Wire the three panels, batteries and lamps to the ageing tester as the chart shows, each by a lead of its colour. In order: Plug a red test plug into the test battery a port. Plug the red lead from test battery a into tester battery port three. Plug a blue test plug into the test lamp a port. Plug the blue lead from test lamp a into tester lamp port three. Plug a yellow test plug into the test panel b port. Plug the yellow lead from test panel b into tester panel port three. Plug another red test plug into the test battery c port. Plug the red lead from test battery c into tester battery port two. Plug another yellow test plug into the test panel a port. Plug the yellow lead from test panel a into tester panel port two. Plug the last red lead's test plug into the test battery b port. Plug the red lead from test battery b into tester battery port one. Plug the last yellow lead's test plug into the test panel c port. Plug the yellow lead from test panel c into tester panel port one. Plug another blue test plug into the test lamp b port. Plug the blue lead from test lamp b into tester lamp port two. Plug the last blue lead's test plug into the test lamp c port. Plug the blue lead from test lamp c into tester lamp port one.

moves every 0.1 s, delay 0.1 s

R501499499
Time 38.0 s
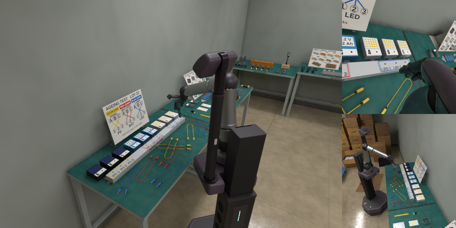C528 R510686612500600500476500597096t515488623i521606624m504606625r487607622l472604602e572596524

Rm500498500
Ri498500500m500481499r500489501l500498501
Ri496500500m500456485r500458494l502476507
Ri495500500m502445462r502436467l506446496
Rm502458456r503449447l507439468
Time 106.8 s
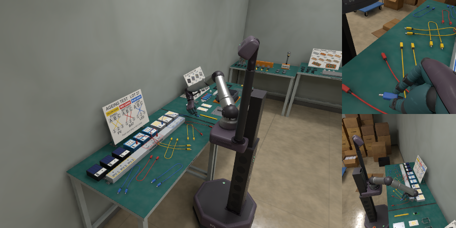C528 R553731692543589484466500406001t514536626i517557627m506545565r490542558l479541552e591641679

R455467505509483531500t502515495i502484495m500500499
R453482507508483532500t502517494i502483494l500501499
R452492508507483533500t502519494i502481494m500500498r500501499
R453496508505483533500t502517495i502483495
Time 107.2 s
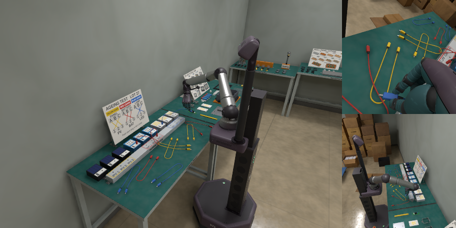C528 R536721694510599498485499401000t514536626i517557627m506545564r490542557l478542552e594633674

R454499507504483533500t502513496i502486496
R459503507502484532500t502514496
R466509506501485531500t502514496i501488496m500500501
R476519505500488525500t502517495i501487496
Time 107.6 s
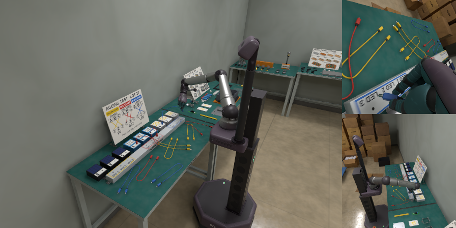C528 R520721695474597498505499400001t514534626i517556627m506545563r490543556l478542551e596638678

R486529503500492517500t502516496i501488497r500500501l500499501
R494532501t502515496
R498528499t502516496
R500519498
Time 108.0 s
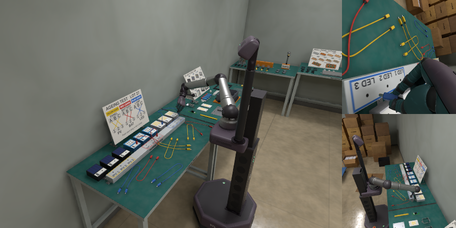C528 R514728696457590494514500401001t514534626i516556627m506545564r490543557l478541552e598647683

R500510498
hold
hold
hold
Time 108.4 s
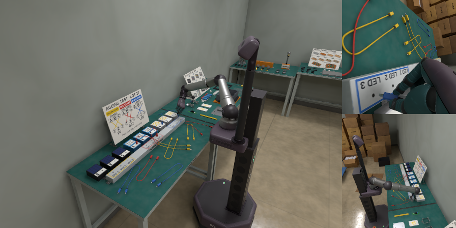C528 R514733696457590494514500401001t514534626i516556627m506545564r490543557l478541552e597650684

hold
hold
hold
hold
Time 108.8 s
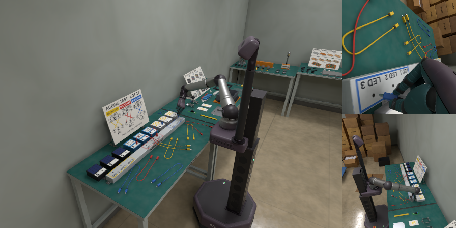C528 R514733696457590494514500401001t514534626i516556627m506545564r490543557l478541552e597650684

hold
hold
R501505500
R502509501t501515496i502489497m500500501
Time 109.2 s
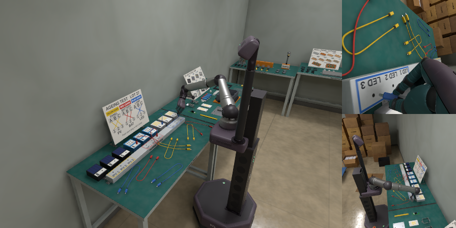C528 R514733696457590494514500401001t514534626i516556627m506545564r490543557l478541552e597650684

R501512501r500499500
R499510499
R497508497t501515495m500499501
R497506497
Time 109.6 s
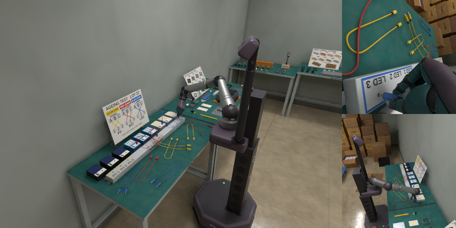C528 R514737697457590494514500401001t514535626i516556627m506545565r490542558l478541552e597652684

R500503498499500499500
R503500500499500498500
R507499501498500496500t502514496
R508499502498500496500t503515496i502487496
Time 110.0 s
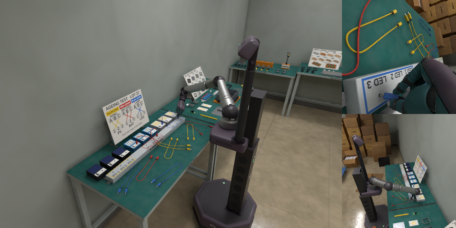C528 R514738696458590493514499401000t513535626i516557627m506544565r490542558l478541552e596653685

R508499502498500496500t503517495i502485495m500501499
R508499502499500496500t503518495i502484495m500501498r499501499l501501499
Rt504518494i503481494
R504500501500500498500t504519494i504479493l500501499
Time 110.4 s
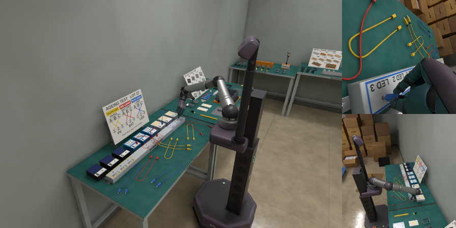C528 R516738697462592491514496401000t513537625i516558627m506545564r490543557l478541552e595653685

Rt504520493m500500499r500500499
R502500500
Ri500479492
hold
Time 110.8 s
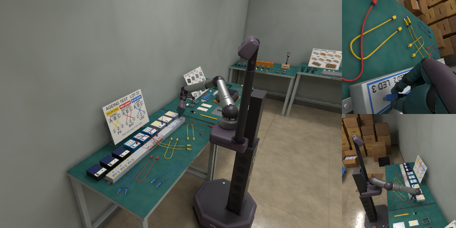C528 R517738697463592491514496401000t512537625i520557627m506545563r490543556l478542551e595653685

hold
hold
hold
hold
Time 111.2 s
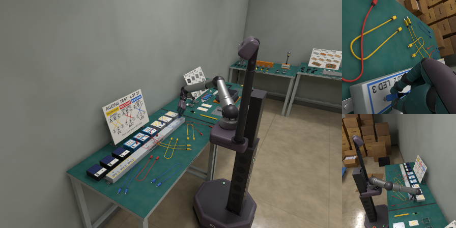C528 R517738697463592491514496401000t511538625i522556627m506545563r490543556l478542551e595653685

hold
hold
R499500500t506521493i498477491
R498500501t507529487i500469485
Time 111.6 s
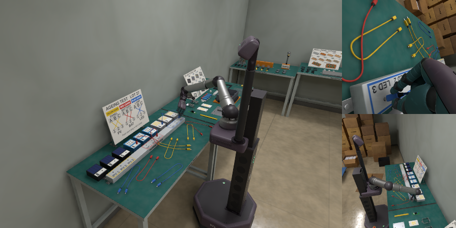C528 R517738697463592491514496401000t511538625i522556627m506545563r490543556l478542551e595653685

Rt507531487i501467484
R498501500
R499502500t509532486
R499504501
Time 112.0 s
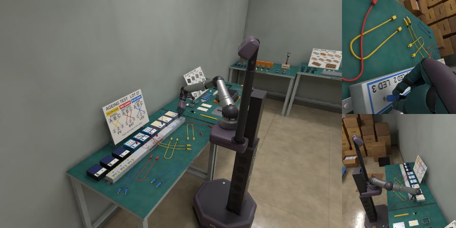C528 R517738697463593491514496401000t508537625i517556627m506545563r490543556l478542551e594653685

R499506501
R499507502
R499508502
R499509502501500500500
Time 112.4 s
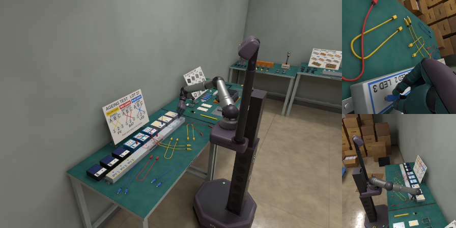C528 R517739697463592491514495401000t508537625i517556627m506545563r490543556l478542551e594654685

R499510502
R499510502
hold
hold
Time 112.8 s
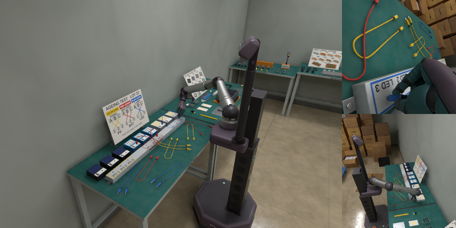C528 R517740698463593491514495401000t506538624i517556627m506545563r490543556l478542551e594655685

hold
hold
R499503500t512527490i505471487
R499499499t512524491i504473488
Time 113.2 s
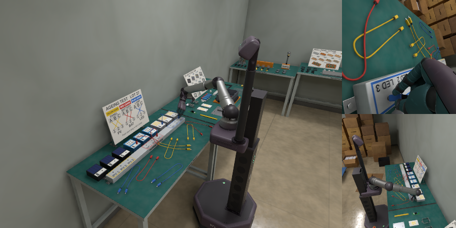C528 R517740698463593491514495401000t505539624i517556627m506545563r490543556l478542551e594655685

R498497499t512523492i504475489
Rt511522493i504477491
Rt510521493
R498498499t507516495i502483494
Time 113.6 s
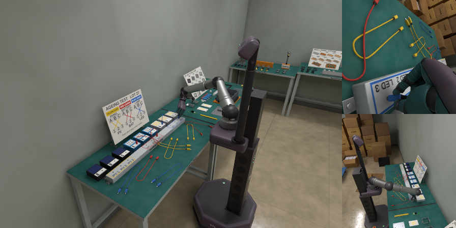C528 R517740698464593491514496401000t506537624i516556627m506545563r490543556l478542551e594654685

R498498499t502506499i501494499
R497498499t500499500i500501500
R497498498t500498500i500503500
R497498498t509508499i501492498m500499511r500497510l501497508
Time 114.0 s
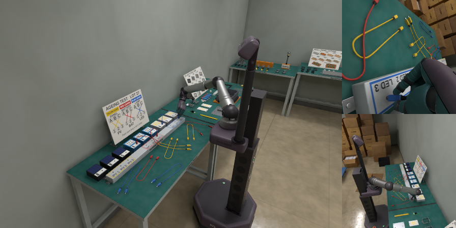C528 R516740698464593491514496401001t506535625i516557627m507545563r490543556l478542551e594654685

Rt510514497i502486496m500499510r500498509l501497507
Rt508517496i503483495m500499504r500499503l501499503
Rt504512497i502487496m500500497l501501498
Rt503512497m500500497
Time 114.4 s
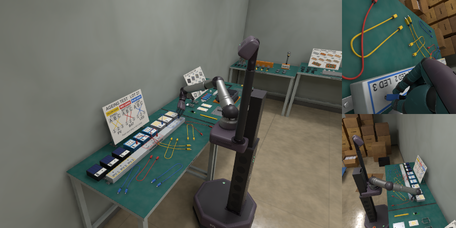C528 R516739697463593491514496401000t511536625i517557627m507544571r490541563l479540557e594654685

Rm500500497r500500497l500501498
Rt502512497m500500497l500501498
hold
Rm500501499r500501499
hold
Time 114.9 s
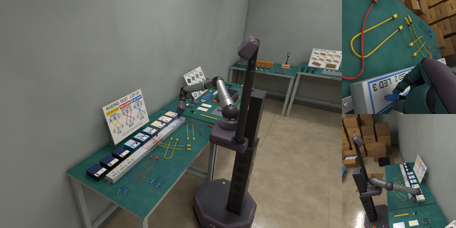C528 R516739697463593491514496401000t510536625i517557627m507545566r490542559l479541553e594654685

hold
R501500499t502516495i502483494m500500499r500501499l500500499
R503501500t502518494i502481493m500500498r500501498
Rl500500498
Rm500500498r500501498
R502501500l500501499
R502503500t504519494i504479492
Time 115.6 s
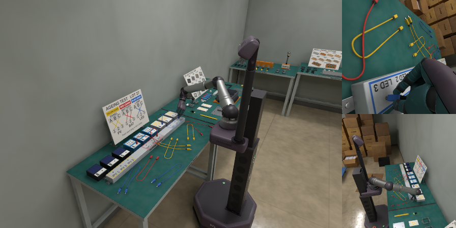C528 R516739697463593491514496401000t508537625i516557627m507545563r490543557l478541551e594654685

R502504501t504521493i504477491
R501506501t505524491i505474489
R501507501t506526490i505472487
R500508502t508527489i505469485m500501500
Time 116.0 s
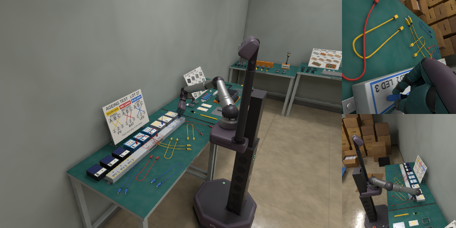C528 R517740697463592491514496401000t506538624i517556627m507544563r490543556l478542551e594654685

R500508502t513530488i506468485
R500508502
R499508502
hold
